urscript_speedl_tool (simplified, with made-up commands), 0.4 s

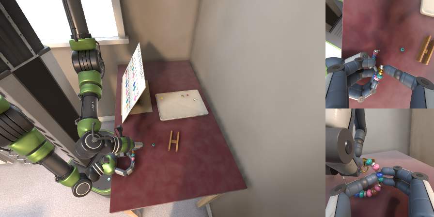R -110 692 258, 99 2 14, 14 5 -99, 6, tips 0 -12 129, 12 12 131, -12 11 130. L -125 653 296, 15 94 30, 97 -20 15, 16, tips 0 17 129, 12 -16 131, -12 -16 130. Base. Camera 732, 2 77 64, 100 -2 0

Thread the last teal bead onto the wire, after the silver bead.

right: speedl(in_tool([0.000, 0.000, 0.000, 0.00, 0.00, 0.00]), a=5)
right: rq_move(255)
right: set_thumb([0.000, 0.000, 0.000])
right: set_index([0.000, 0.000, 0.000])
right: set_middle([0.000, 0.000, 0.000])
left: speedl(in_tool([0.000, 0.000, 0.000, 0.00, 0.00, 0.00]), a=5)
left: rq_move(221)
left: set_thumb([0.000, 0.000, 0.000])
left: set_index([0.000, 0.000, 0.000])
left: set_middle([0.000, 0.000, 0.000])
set_base([0.000, 0.000, 0.000])
